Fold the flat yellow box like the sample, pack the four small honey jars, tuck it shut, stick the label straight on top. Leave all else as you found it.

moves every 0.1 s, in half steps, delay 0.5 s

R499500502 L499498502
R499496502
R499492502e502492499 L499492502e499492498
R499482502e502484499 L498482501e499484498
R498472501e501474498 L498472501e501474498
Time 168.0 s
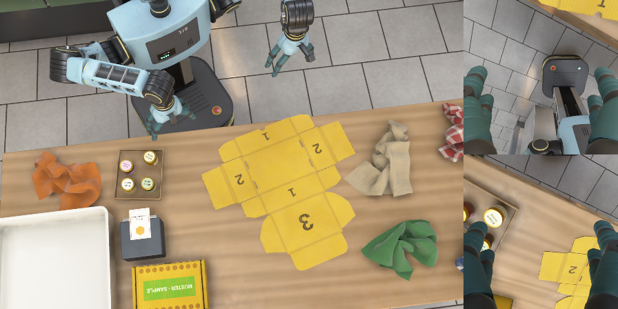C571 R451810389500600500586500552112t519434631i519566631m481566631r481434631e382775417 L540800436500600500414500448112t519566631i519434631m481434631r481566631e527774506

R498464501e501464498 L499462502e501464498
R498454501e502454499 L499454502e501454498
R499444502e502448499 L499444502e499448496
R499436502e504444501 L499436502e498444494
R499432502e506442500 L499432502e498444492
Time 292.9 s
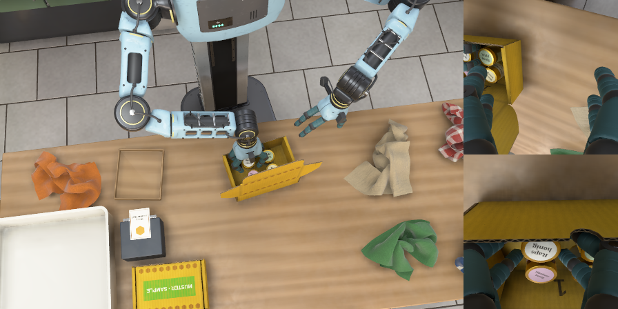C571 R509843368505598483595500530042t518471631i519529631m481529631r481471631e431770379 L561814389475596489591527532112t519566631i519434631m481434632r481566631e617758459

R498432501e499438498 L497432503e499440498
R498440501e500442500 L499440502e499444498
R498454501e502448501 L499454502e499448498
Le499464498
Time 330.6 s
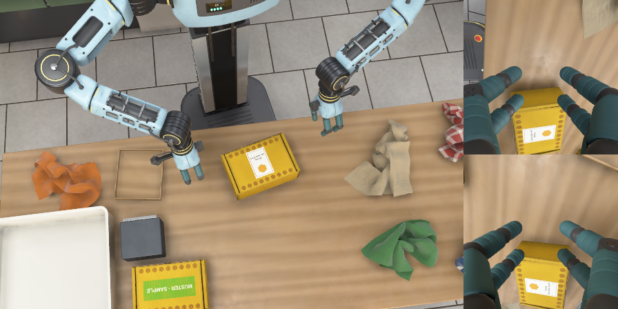C571 R467812352508598481465521591040t519472631i519528631m481528631r481472631e394736390 L565811388507598481535480409040t519528631i519472631m481472631r481529631e612724445

hold
hold
hold
hold
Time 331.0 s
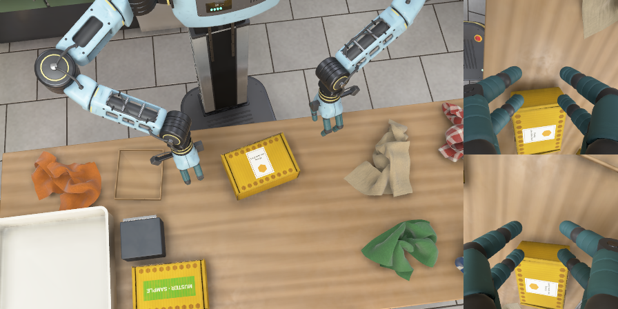C571 R466812352508598481465521591040t519472631i519528631m481528631r481472631e394736390 L565811388507598481535480409040t519528631i519472631m481472631r481529631e612724445

done
